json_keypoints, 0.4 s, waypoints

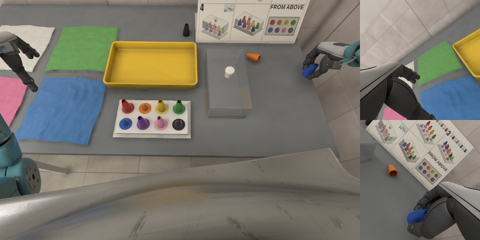R 440 -499 81, 0 0 -100, 99 -16 0, 23, tips 15 24 125, 21 63 125, 4 62 125. L 481 330 183, 0 0 -100, -98 -19 0, 96, tips 15 12 123, 21 -106 124, 4 -106 125. Base. Head -9 66. Camera 118 -9 546, 40 -6 -91, -15 -99 0
{"right": {"points": [439.7, -498.7, 201.0, 418.7, -495.4, 80.9, 461.6, -502.2, 81.1], "thumb": [14.6, 24.3, 124.7], "index": [20.9, 63.2, 125.2], "middle": [3.8, 62.1, 124.7]}, "left": {"points": [481.5, 330.0, 302.7, 424.5, 319.0, 182.7, 538.5, 340.7, 182.6], "thumb": [15.2, 12.0, 123.1], "index": [21.2, -105.7, 124.2], "middle": [4.1, -106.2, 125.3]}, "base": [0.0, 0.0, 0.000], "head": [-0.150, 1.149]}

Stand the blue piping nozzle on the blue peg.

{"right": {"points": [429.2, -422.1, 242.1, 415.7, -421.8, 122.0, 443.9, -422.9, 122.2], "thumb": [15.6, 33.8, 122.6], "index": [20.6, 58.4, 123.8], "middle": [3.8, 60.1, 124.7]}, "left": {"points": [481.3, 330.2, 302.5, 424.3, 319.2, 182.5, 538.3, 340.8, 182.4]}, "head": [-0.151, 1.149]}
